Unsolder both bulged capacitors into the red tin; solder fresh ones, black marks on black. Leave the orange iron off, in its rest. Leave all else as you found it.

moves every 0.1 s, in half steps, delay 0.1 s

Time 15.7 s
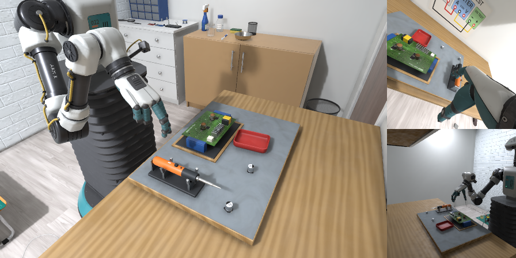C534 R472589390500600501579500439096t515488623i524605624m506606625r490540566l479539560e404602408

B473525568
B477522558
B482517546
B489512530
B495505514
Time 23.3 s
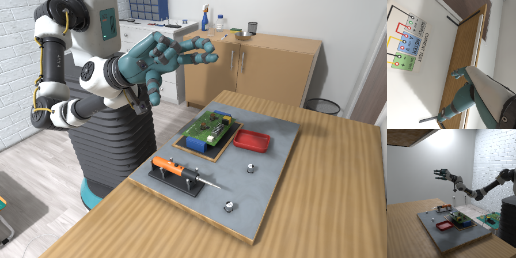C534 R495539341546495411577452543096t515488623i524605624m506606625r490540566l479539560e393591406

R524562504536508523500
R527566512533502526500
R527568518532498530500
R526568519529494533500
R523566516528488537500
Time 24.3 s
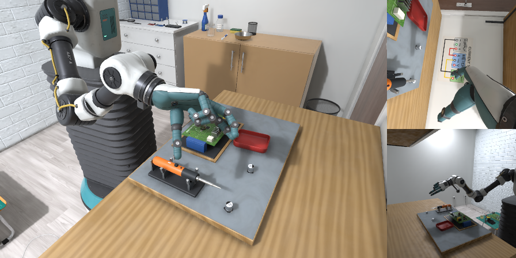C534 R504574343535558427593486533096t515488623i524605624m506606625r490540566l479539560e410590409

R483530495515474531500
R480520498515474528500
R477514501513474524500
R477508503512474519500
R478504506512474517500
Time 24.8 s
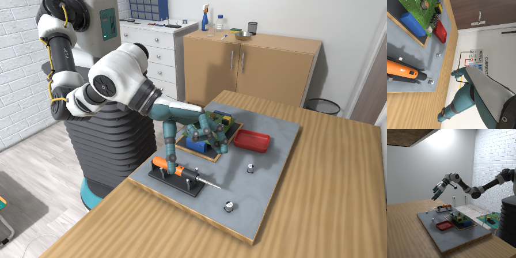C534 R499581342534574442585502552096t515488623i524605624m506606625r490540566l479539560e412581403

R478500509512474514500
R478496512512474511500
R478494512510474510500
R479492510510474507500
R481490512509476505500
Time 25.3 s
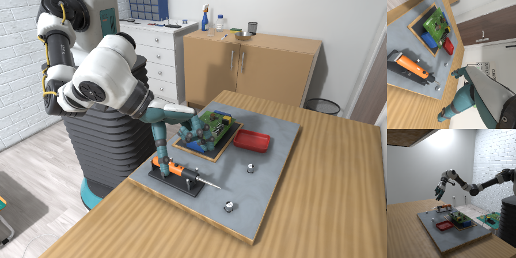C534 R494582345537582457571505570096t515488623i524605624m506606625r490540566l479539560e412575398

R483488512507480504500
R483488512506482503500
R485488510506484500500
R485488510506484500500
R488488510504486501500
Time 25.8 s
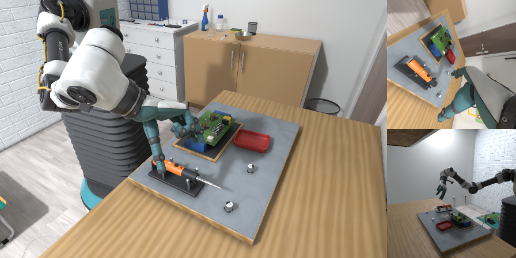C534 R491581347542585468559502581096t515488623i524605624m506606625r490540566l479539560e412570396

R490490507503490500500
R493490507501492499500
R493494504
R496494504
R497496503501498501500
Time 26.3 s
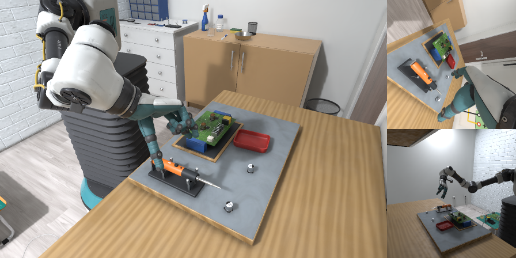C534 R489579348544585473552500585096t515488623i524605624m506606625r490540566l479539560e411568395

R499496504
R499496504500500500500
hold
Rt500501500i500499500m500499500
R499504504t500512501i500485501m500488500
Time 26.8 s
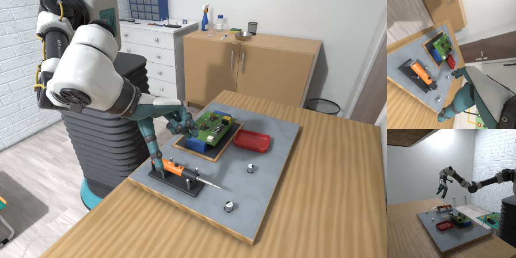C534 R489579348544586473552500585096t515488623i524605624m506606625r490540566l479539560e411568395

R499514504i500485501
R499524504t500514501i500487500m500488500
R499524504t500511500i500489500m500488500
R499526504t500512500i500488500m500488500
R499524504t500513500i500488500m500488500
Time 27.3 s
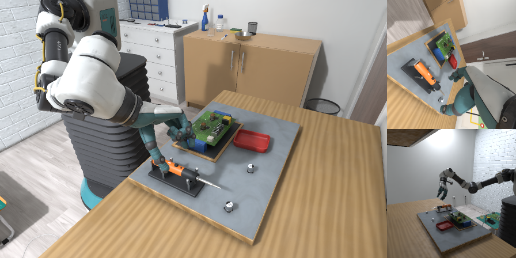C534 R489584349544586473552500585067t515505624i524586625m506589625r490540566l479539560e410570395

R499526504t500512500i500489500m500488500
R499526504t500510500i500495500m500489500
R499520504t500502500i500496500m500495500
Rt500502500m500497500
R497498503t500502500i500497500m500498500l500500499
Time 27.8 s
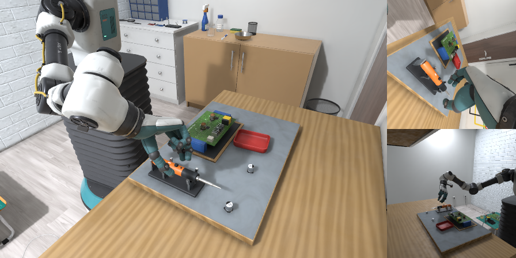C534 R489591349544586473552500585040t515519624i524573625m506574625r490540566l479539560e408572396

Rt501514498i499493499m500492498r500501498l500500498
Rt500506499i500497499m500497499r500501500l500500499
Rt500499500i500502500m500501500l500500501
Rr500500501l500500501
R499494504
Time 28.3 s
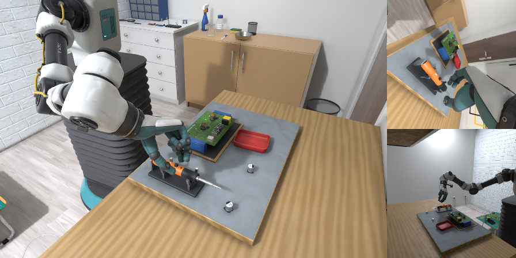C534 R489591349544586473552500585031t515524624i523570625m506571625r490541566l479539559e408573396

R499492507
hold
hold
hold
R499506501
R499518501
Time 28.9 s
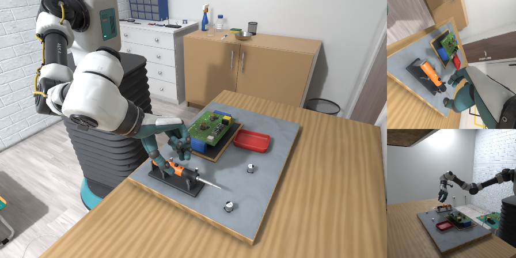C534 R489590349544586473552500585036t515521624i523572625m506572625r490540566l478539560e408573396

R497526503
R497526503
R492516506
R488506510
R485496510
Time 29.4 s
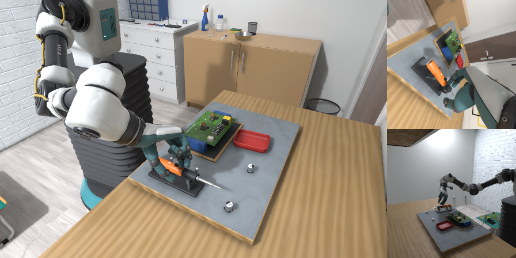C534 R488596349544586473552500585036t515521624i523572625m506572625r490540566l478539560e407575397

R486498512
R486496509
R489496509i501500500
R492496506
hold
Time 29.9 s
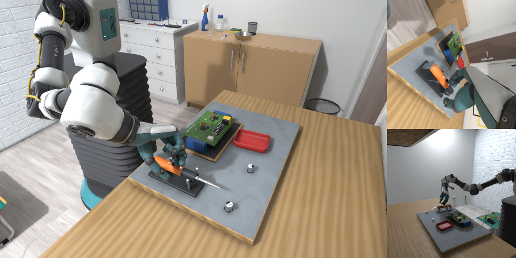C534 R485596351544586473552500585036t515521624i523572625m506572625r490540566l478539560e401576396

R504494498
R513492498
R516494512
R514498532
R501510540
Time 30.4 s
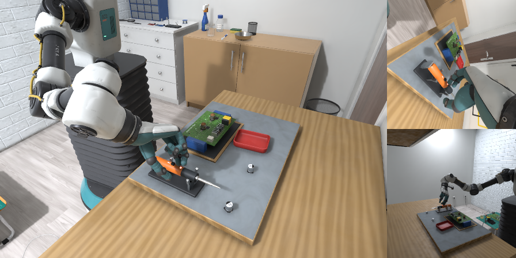C534 R487596351544586473552500585036t515521624i524572625m506572625r490540566l478539560e404576396

R491518536
R485528524
R488528516
R493518507
hold
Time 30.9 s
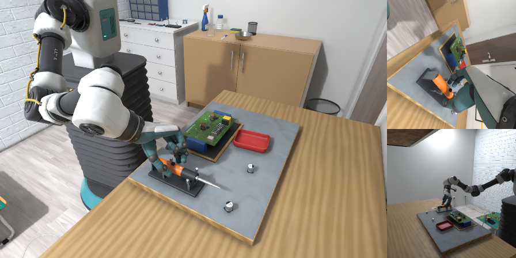C534 R486601358544586473552500585036t515521624i524572625m506572625r490540566l478539560e397580398

hold
hold
Rt501513501i497494501m498492501
hold
Rt501511500i498493500m498491500
Rt501506499i499494499
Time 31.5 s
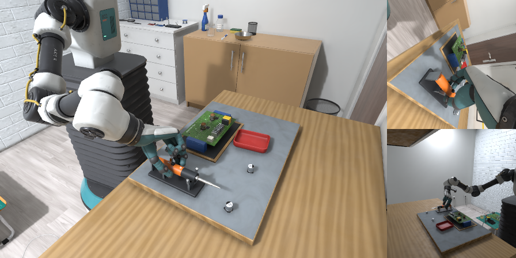C534 R486602358544586473552500585023t516529625i522568626m504567626r490540566l478539560e396581398

Rt501507498m500494498
Rt500508497i499493499m501492497
Rt500509497i499490498m501491496
Rt500510497m501490496
Rt500514496i500489498m501490496
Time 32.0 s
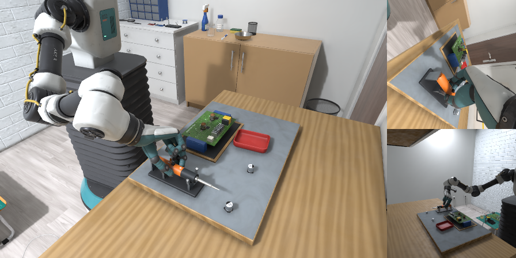C534 R486602358544586473552500585018t516530625i521564626m504563626r490540566l478539560e397581398

Rt500518495i500489497
R497496503
hold
hold
hold
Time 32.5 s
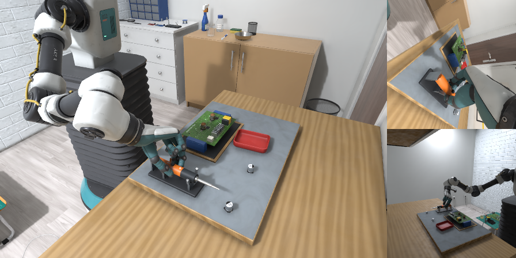C534 R486602358544586473552500585017t516530625i521562626m505561625r490540566l478539560e396581398

R500474503
R500452503
R499428516506500503500
R492424534513502507500
R488436560523502511500
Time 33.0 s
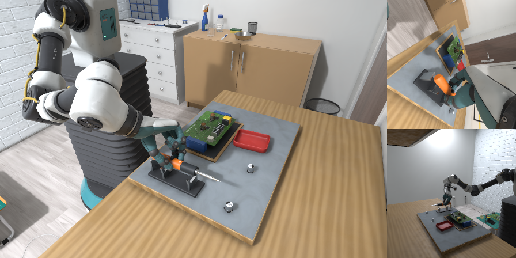C534 R486595359543586474552499585017t516529625i521561626m505561625r490540566l478539560e397578397

R481454578530504515500
R478466587536504517500
R477470588536504517500
R476470590537504516500
R477470588537504516500
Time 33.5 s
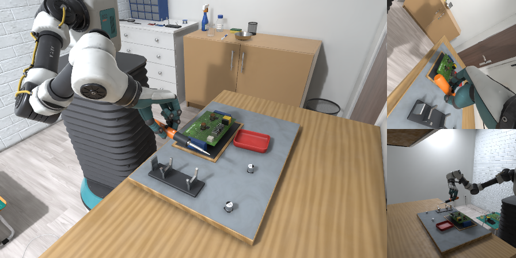C534 R481585376532595495556486582017t516529625i521561626m505561625r490540566l478539560e394576395

R477472588537504516500
R478472590536504517500
R481476590536504517500
R487478589533504515500
R499490579523502511500
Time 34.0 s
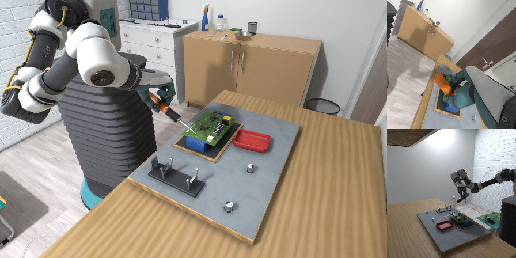C534 R476579399519596522562471573017t516529625i521561626m505561625r490540566l478539560e387574394

R512500561511500505500
R514504535504500501500
hold
hold
hold
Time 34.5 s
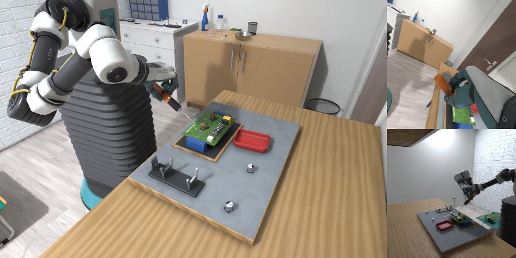C534 R477579411514593533564466569017t516529625i521561626m505561625r490540566l478539560e389579396

hold
R500496503
hold
hold
hold
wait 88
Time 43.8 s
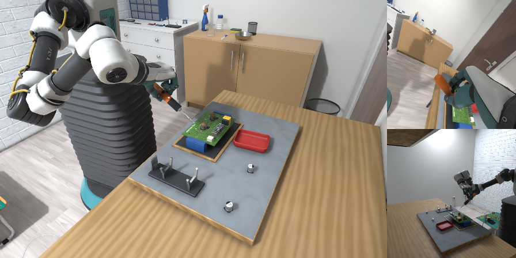C534 R477579411515593533564466569017t516529625i521561626m505561625r490540566l478539560e388579396

hold
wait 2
R507506504501498501500
R517518505503498503500
R524524506503496503500
R523524505503498503500
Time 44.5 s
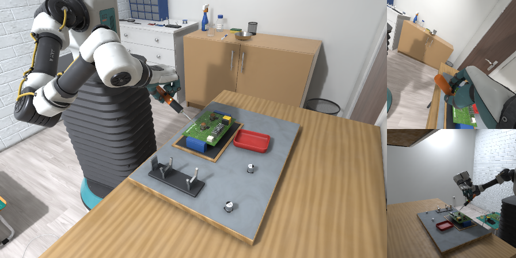C534 R479581411513593534564466569017t516529625i521561626m505561625r490540566l478539560e391581398

R514518502501498501500
R507512501
R501506499
R501502501
R500500503
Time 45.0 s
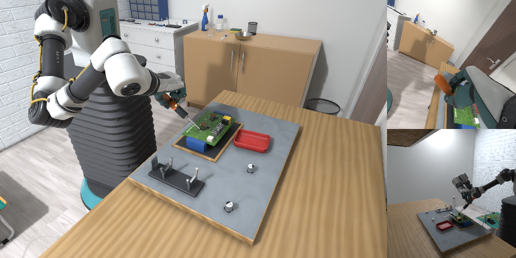C534 R482586411512593535563465570017t516529625i521561626m505561625r490540566l478539560e397585401

hold
hold
hold
hold
hold
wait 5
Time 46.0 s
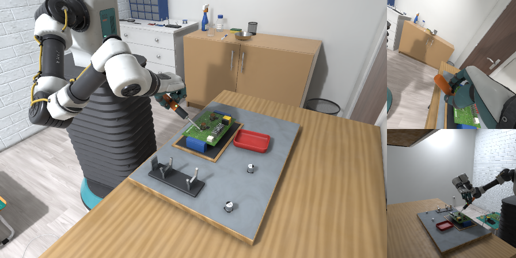C534 R482586411512593535563465570017t516529625i521561626m505561625r490540566l478539560e397585401

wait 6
R489486509
R484476517500502500500
R487474531500508500500
R498484540500514500500
R514492543500516500500
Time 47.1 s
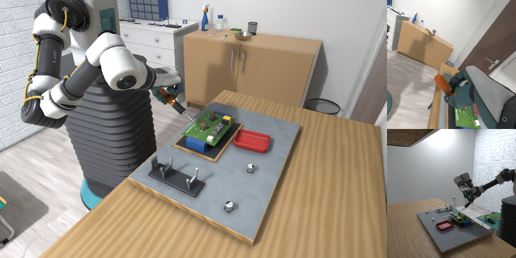C534 R480583415513593535565465567017t516529625i521561626m505561625r490540566l478539560e393584400

R525496537500516500500
R530502523500512500500
R529508508500508500500
R521510498
R511510497
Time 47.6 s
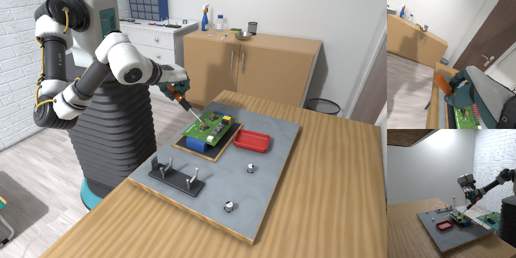C534 R486584420516593533572466560017t516529625i521561626m505561625r490540566l478539560e397590405

R503506500
R499504501499502499500
hold
hold
R500496503
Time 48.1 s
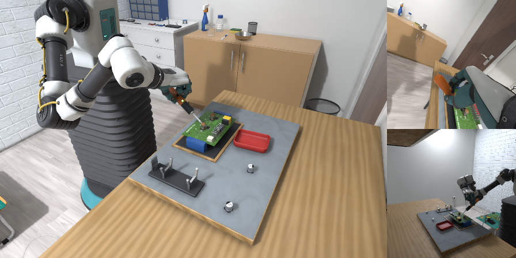C534 R487586420517593533572465560017t516529625i521561626m505561625r490540566l478539560e397591406

hold
hold
hold
hold
hold
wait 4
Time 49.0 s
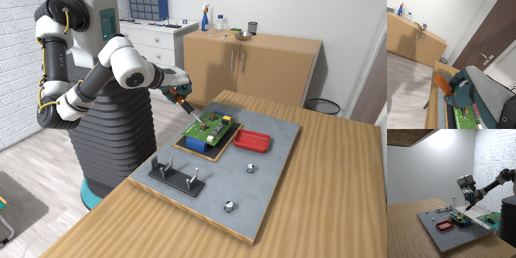C534 R487586420517593533572465560017t516529625i521561626m505561625r490540566l478539560e398591406

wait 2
R500490503
R500486500
R498486496
R496492493
R493496490
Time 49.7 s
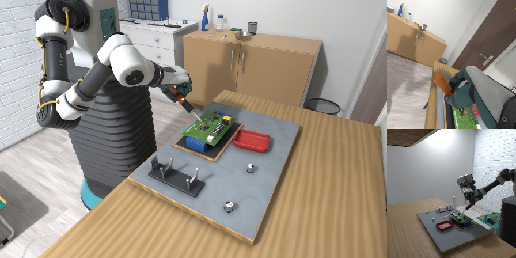C534 R487585419517593533572465560017t516529625i521561626m505561625r490540566l478539560e398590406

R493496490
R491498492
R490496493
R486490506
R486484520500498500500
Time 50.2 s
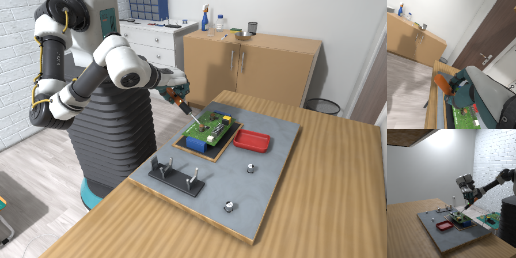C534 R485585416517593533572465560017t516529625i521561626m505561625r490540566l478539560e395588403

R500486533500492500500
R517494535500484500500
R531502535500480500500
R532506530500480500500
R522506518500486500500
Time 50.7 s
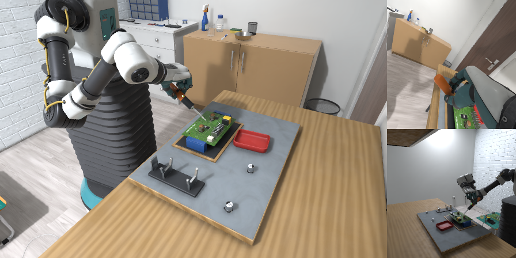C534 R487584423514593535566465567017t516529625i521561626m505561625r490540566l478539560e402591407

R510506507
R501506501
R499504501
R500500503
hold
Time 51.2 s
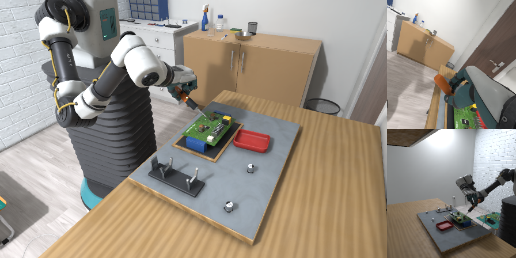C534 R489586424512593535563465570017t516529625i521561626m505561625r490540566l478539560e408593411

hold
hold
hold
hold
hold
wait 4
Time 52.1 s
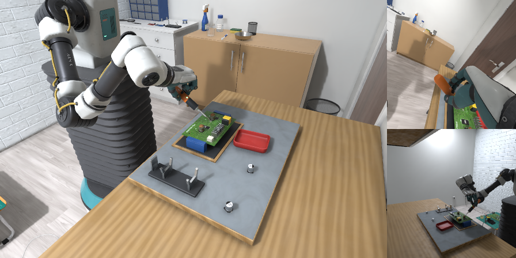C534 R490586424512593535563465570017t516529625i521561626m505561625r490540566l478539560e408593411

hold
hold
hold
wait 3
R489486509
R484478517500502500500
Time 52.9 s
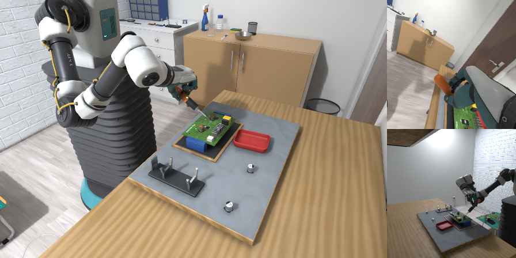C534 R490586424512593535563465570017t516529625i521561626m505561625r490540566l478539560e408593412

R488476530500508500500
R501482540500514500500
R514490543500518500500
R524496539500516500500
R529504525500512500500
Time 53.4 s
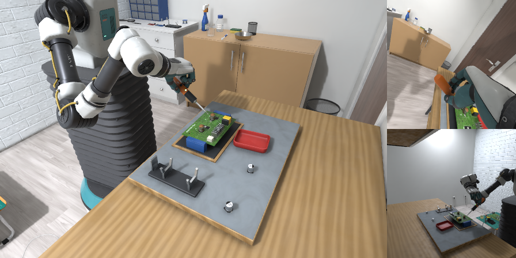C534 R490583432516593534569465563017t516529625i521561626m505561625r490540566l478539560e407596414

R529508508500508500500
R520510497
R510510495
R503506500
R500504503
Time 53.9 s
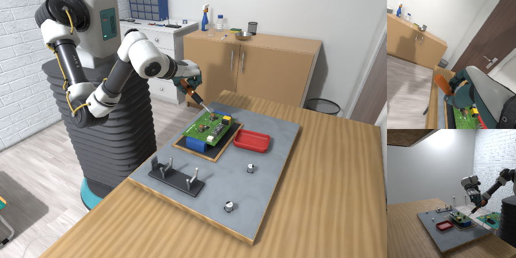C534 R495585433517593534572465560017t516529625i521561626m505561625r490540566l478539560e413599421

hold
hold
hold
hold
hold
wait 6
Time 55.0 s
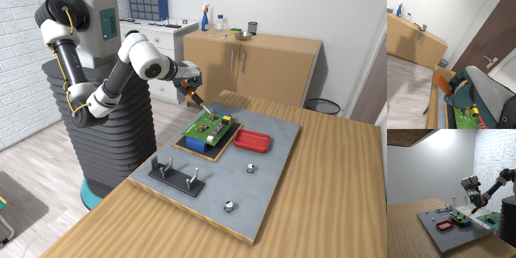C534 R495586433517593534572465560017t516529625i521561626m505561625r490540566l478539560e412600421

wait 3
R501492501
R500486500
R498486496
R496490493
R493496490
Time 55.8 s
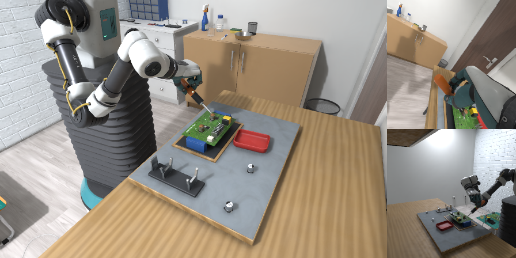C534 R495585432517593534572465560017t516529625i521561626m505561625r490540566l478539560e413599420

R491496492
R491496492
R491494495
R483488506
R473478513500496500500
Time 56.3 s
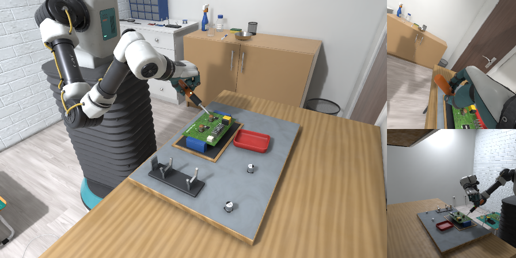C534 R493584430517593534572465560017t516529625i521561626m505561625r490540566l478539560e410597417

R459466491497486500500
R451460453494476497500
R459474415486478495500
R477494396477484489500
R493510391469492487500
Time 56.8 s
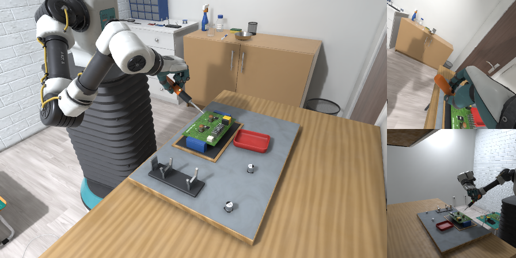C534 R484579419515594530563468571017t516529625i521561626m505561625r490540566l478539560e402588405

R501516391467494485500
R504518391466496484500
R504520388466496484500
R503520390466498484500
R503522390466498484500
